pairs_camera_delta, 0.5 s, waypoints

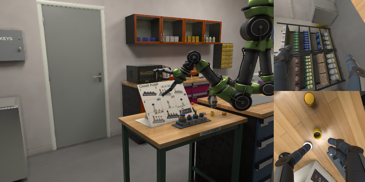R 626 120 1657, 2 98 17, 7 17 -98, 43, tips 0 -31 146, 12 29 146, -12 29 147. L 133 -49 1151, -91 32 26, 36 93 11, 126, tips 0 75 145, 12 -74 147, -12 -74 147. Base. Camera 537, -2 -98 -19

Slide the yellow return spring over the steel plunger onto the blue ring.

R: position x=+14 y=+53 z=+18 rotation rx=+0.7 ry=+1.1 rz=+0.0 grip=+1 thumb thumb_x=+0 thumb_y=+0 thumb_z=+0 index index_x=+0 index_y=+0 index_z=+0 middle middle_x=+0 middle_y=+0 middle_z=+0 | L: position x=+0 y=+0 z=+0 | base forward=+0 left=+0 turn_left=+0.0
